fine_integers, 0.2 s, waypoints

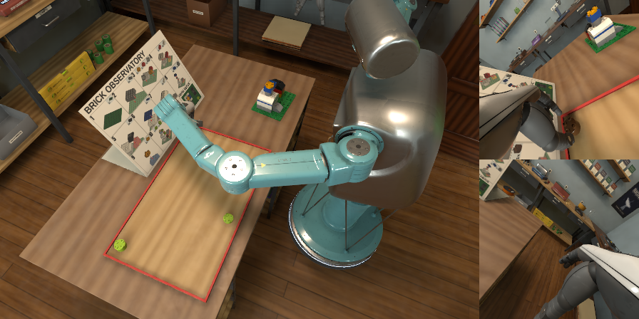R 419 -420 204, 0 0 -100, 98 -20 0, 96, tips 15 -12 123, 21 106 124, 4 106 125. L 664 173 54, 0 0 -100, -30 95 0, 25, tips 15 -19 124, 15 -75 125, 6 -43 74. Base. Camera 229 743 888, 21 -51 -83, -92 -40 1
41930,-42023,20429,-24303,-19873,-28,9600,1504,-1201,12308,2122,10564,12425,404,10633,12533,66410,17308,5390,-4780,31009,59,2513,1508,-1900,12407,1514,-7478,12537,635,-4349,7440,0,0,0

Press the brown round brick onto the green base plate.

41929,-42025,20421,-24303,-19871,-25,9600,1500,-1198,12308,2123,10560,12426,403,10630,12534,66271,17248,4641,-4786,31004,71,2528,1481,-1882,12421,1511,-7455,12544,634,-4353,7473,3,3,0
